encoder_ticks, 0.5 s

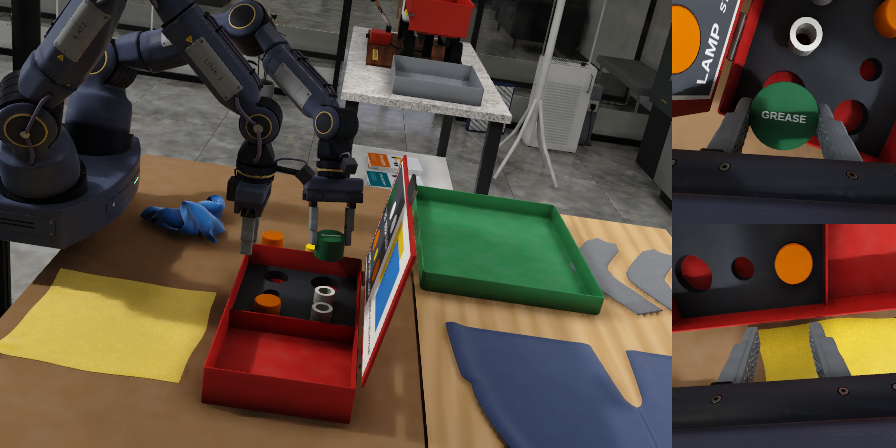R joints -16 36 -24 102 -9 44 3, 469 -233 968, 0 0 -100, -1 -100 0, 45. L joints -12 71 21 58 -29 50 -38, 610 -93 933, 10 -33 -94, -96 -28 -1, 57. Torso joints 588. Base. Camera 629 -1510 1573, -1 92 -39, 99 7 13
1863,2452,1774,3206,1946,2550,2087,45,1907,2857,2282,2706,1716,2621,1614,57,588,0,0,2048

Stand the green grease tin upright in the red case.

1863,2452,1774,3206,1946,2549,2087,45,1907,2933,2276,2654,1714,2601,1595,47,588,0,0,2048
